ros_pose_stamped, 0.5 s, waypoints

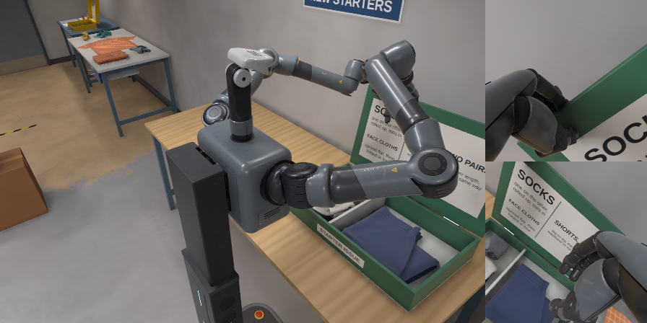R 516 -153 564, -18 0 -98, 98 5 -18, 36, tips 17 21 123, 26 73 125, 6 73 125, -15 74 121. L 815 110 472, 38 1 -93, -93 0 -38, 9, tips 17 -35 122, 25 -60 124, 6 -61 124, -14 -61 121. Base. Camera -377 -724 1076, 42 72 -56, 84 -54 -6
right_pose: {position: {x: 0.5163, y: -0.1529, z: 0.5637}, orientation: {x: -0.685, y: -0.723, z: 0.064, w: 0.064}}
right_gripper: {position: 0.0362}
right_thumb: {thumb_x: 0.0169, thumb_y: 0.0207, thumb_z: 0.1234}
right_index: {index_x: 0.0259, index_y: 0.0732, index_z: 0.1246}
right_middle: {middle_x: 0.0056, middle_y: 0.0735, middle_z: 0.1246}
right_ring: {ring_x: -0.0150, ring_y: 0.0736, ring_z: 0.1205}
left_pose: {position: {x: 0.8154, y: 0.1101, z: 0.4722}, orientation: {x: -0.696, y: 0.692, z: -0.133, w: 0.139}}
left_gripper: {position: 0.0093}
left_thumb: {thumb_x: 0.0169, thumb_y: -0.0347, thumb_z: 0.1224}
left_index: {index_x: 0.0247, index_y: -0.0601, index_z: 0.1239}
left_middle: {middle_x: 0.0056, middle_y: -0.0608, middle_z: 0.1236}
left_ring: {ring_x: -0.0138, ring_y: -0.0611, ring_z: 0.1214}
base: {forward: 0.0000, left: 0.0000, turn_left: 0.000}

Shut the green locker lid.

right_pose: {position: {x: 0.5157, y: -0.1528, z: 0.5640}, orientation: {x: -0.685, y: -0.723, z: 0.064, w: 0.064}}
right_gripper: {position: 0.0364}
right_thumb: {thumb_x: 0.0168, thumb_y: 0.0212, thumb_z: 0.1235}
right_index: {index_x: 0.0258, index_y: 0.0733, index_z: 0.1245}
right_middle: {middle_x: 0.0056, middle_y: 0.0737, middle_z: 0.1247}
right_ring: {ring_x: -0.0152, ring_y: 0.0735, ring_z: 0.1205}
left_pose: {position: {x: 0.7677, y: 0.1103, z: 0.4760}, orientation: {x: -0.696, y: 0.691, z: -0.135, w: 0.141}}
left_gripper: {position: 0.0000}
left_thumb: {thumb_x: 0.0179, thumb_y: -0.0433, thumb_z: 0.1197}
left_index: {index_x: 0.0238, index_y: -0.0542, index_z: 0.1221}
left_middle: {middle_x: 0.0056, middle_y: -0.0579, middle_z: 0.1226}
left_ring: {ring_x: -0.0138, ring_y: -0.0571, ring_z: 0.1194}
base: {forward: -0.0001, left: 0.0000, turn_left: 0.000}
